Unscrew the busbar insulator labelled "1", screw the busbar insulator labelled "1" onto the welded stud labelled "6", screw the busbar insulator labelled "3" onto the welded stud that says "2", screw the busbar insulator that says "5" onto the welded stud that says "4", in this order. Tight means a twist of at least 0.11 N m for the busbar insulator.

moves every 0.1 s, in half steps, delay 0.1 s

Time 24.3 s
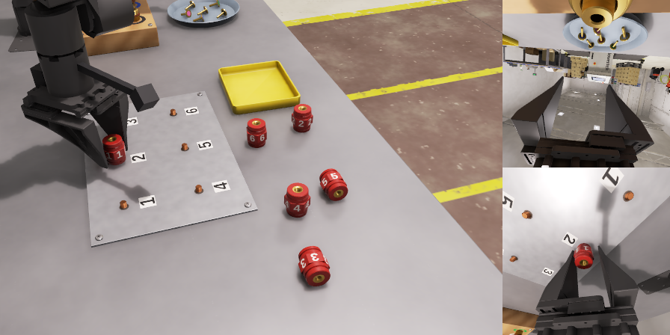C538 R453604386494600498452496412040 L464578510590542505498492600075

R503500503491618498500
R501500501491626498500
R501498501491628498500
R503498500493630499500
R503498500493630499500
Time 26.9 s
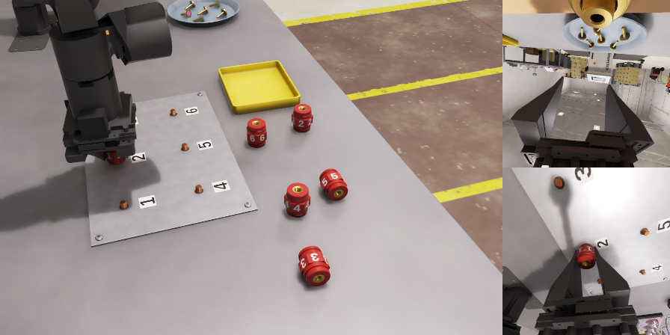C538 R453604387495600501598505517027 L464578510590542505498492600075

R493500496500466503500
R496498496503430503500
R494498497504402504500
R494500497504390504500
R496500496504384501500
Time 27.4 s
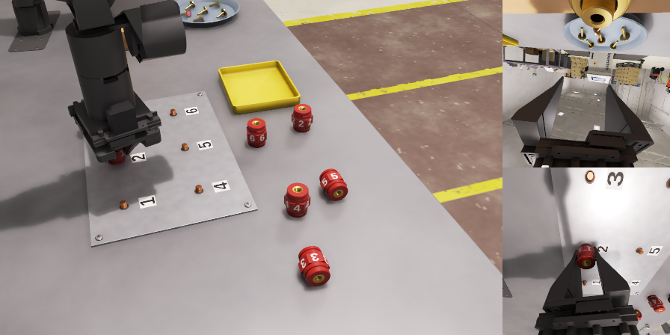C538 R453604387495600501579504561027 L464578510590542505498492600075

R496500496504382501500
R496502496503382503500
R494502497503380503500
R494502497503382503500
R497502497503382503500
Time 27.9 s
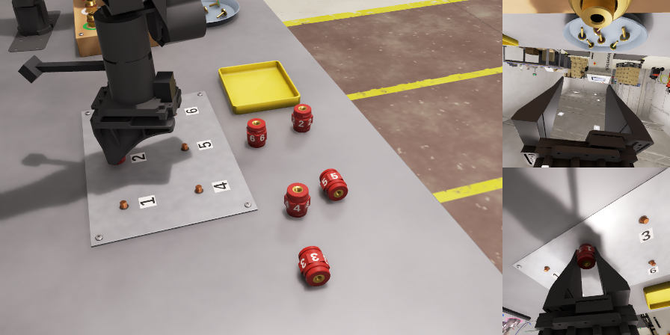C538 R453603387495600501492499600027 L464578510590542505498492600075

R497502497503382503500
R496502496503382503500
R496502496503382503500
R493500496503384503500
R491502495504384501500
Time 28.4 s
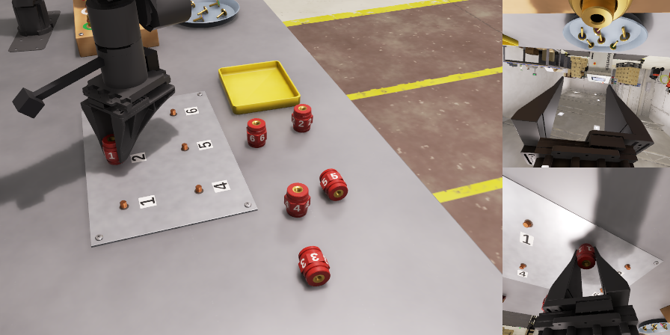C538 R453604386494600500412495546027 L464578510590542505498492600075

R493502496504384501500
R493502496504384501500
R491502498503384503500
R491502498503384503500
R490502496504386504500
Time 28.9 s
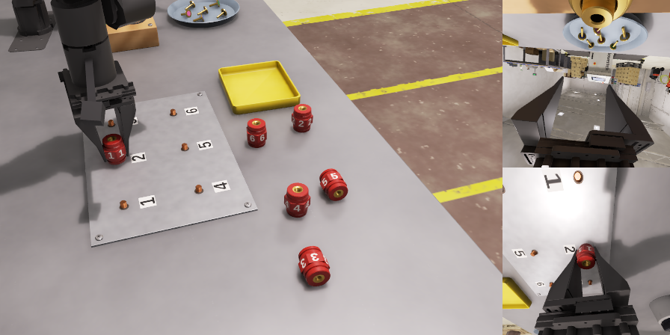C538 R454604386495600499413495451027 L464578510590542505498492600075

R490502496504394504500
R490502496503408503500
R490502496502444504500
R490502496500476503513
hold
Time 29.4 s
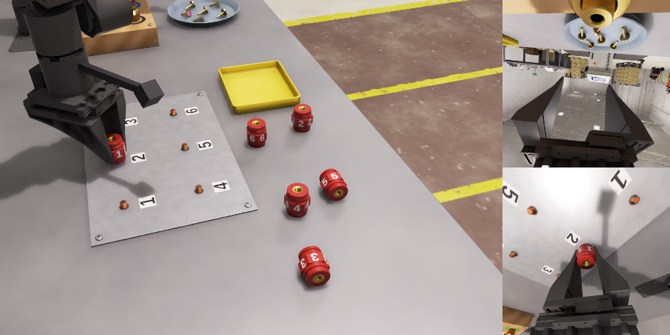C538 R454604386495600499466497406029 L464578510590542505498492600075

hold
hold
R493500496499504504500
R494500497497536503500
R499500501494572500500
R502500504493604499500
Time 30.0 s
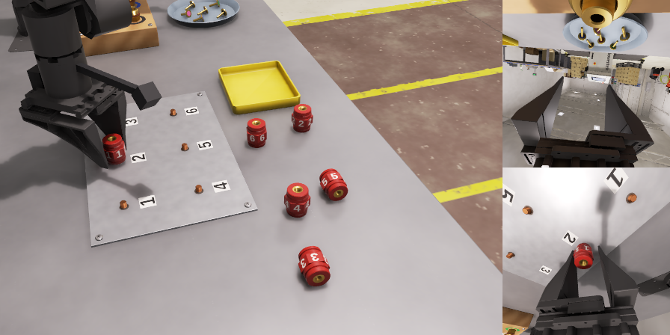C538 R453605386494600498458496409040 L464578510590542505498492600075

R503498503493620499500
R503498500493628499500
R503498500491630498500
R503498500491628498500
R503496500493626499500
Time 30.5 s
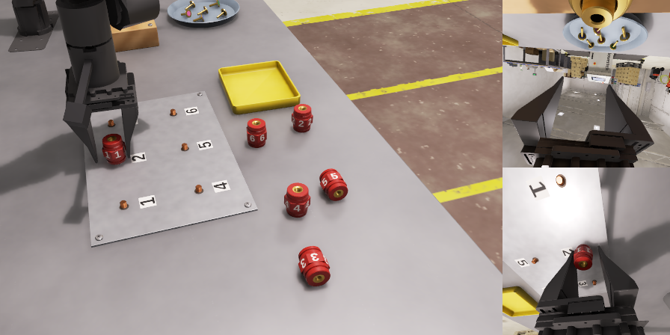C538 R453604386494600498401493486040 L464578510590542505498492600075

R503498500493628499500
R503500503493628499500
R502498504493630499500
R503496503493626499500
R503496503493628499500
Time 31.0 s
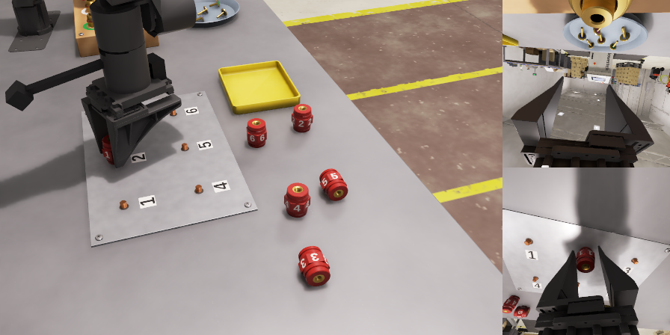C538 R452604386493600499443497582040 L464578510590542505498492600075

R500496503494628497500
R497496500494628497500
R497498500493628499500
R500500500493630499500
R499500499493626499500
